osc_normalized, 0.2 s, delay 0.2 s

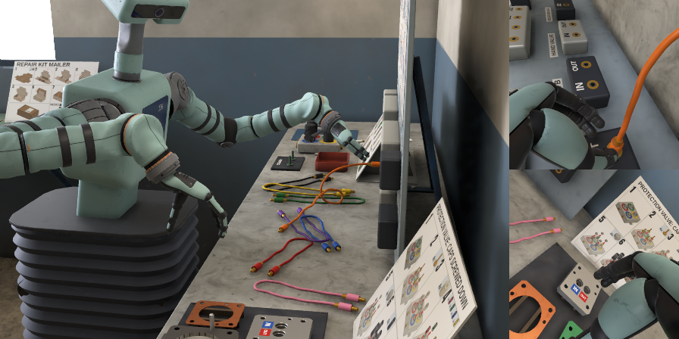R 319 -385 205, 0 0 -100, 100 0 0, 81, tips 13 -10 103, 18 89 104, 3 90 105. L 590 378 150, 70 16 -69, -30 95 -9, 24, tips 13 -21 105, 18 -58 105, 3 -58 105. Base. Camera 654 -1527 659, -19 94 -28, 98 19 -2

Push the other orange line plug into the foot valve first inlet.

[0.002, -0.002, -0.001, 0.000, 0.000, 0.000, -1.00, 0.000, 0.000, 0.000, 0.000, 0.000, 0.000, 0.000, 0.000, 0.000, -0.099, -0.093, 0.043, -0.079, -0.220, 0.265, 0.39, 0.000, 0.000, 0.000, 0.000, 0.000, 0.000, 0.000, 0.000, 0.000, 0.000, 0.000, 0.000]
